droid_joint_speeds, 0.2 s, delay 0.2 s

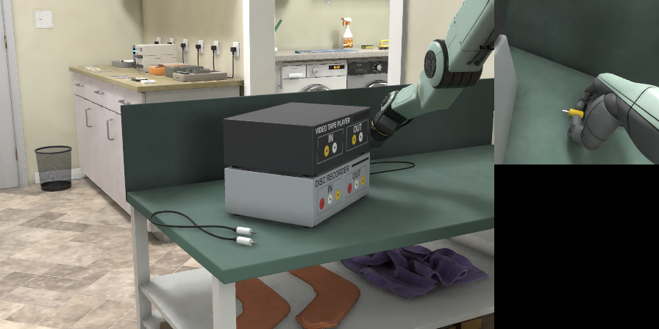R joints 36 45 29 34 -45 -27, 737 -331 -2, 11 29 -95, 93 -36 0, 1, tips 23 40 128, 25 68 130, 8 52 83, -13 48 74. Torso joints 801. Base. Camera -369 1043 440, 72 -66 -22, -68 -73 -2

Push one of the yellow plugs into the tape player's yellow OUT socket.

[0.04, -0.28, 0.82, -0.36, -0.49, 0.62, 1.00, 0.000, -0.005, 0.001, 0.000, 0.005, 0.006, 0.000, 0.001, -0.012, 0.000, 0.004, -0.014, 0.000, 0.000, 0.000, 0.00]
